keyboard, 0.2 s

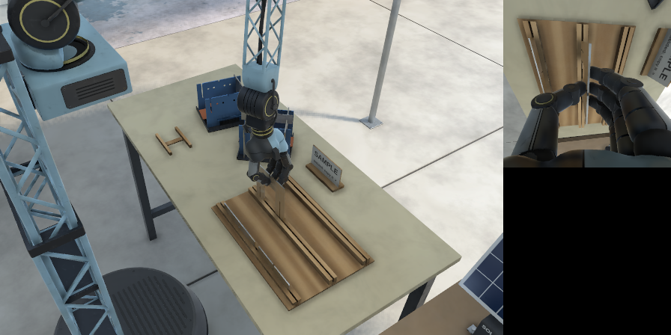R 54 942 990, 14 99 3, 85 -13 51, 0, tips 0 -12 174, 30 7 177, 0 8 177, -30 9 177. Camera 1940, 0 67 74, 100 0 0

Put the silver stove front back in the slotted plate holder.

> w1
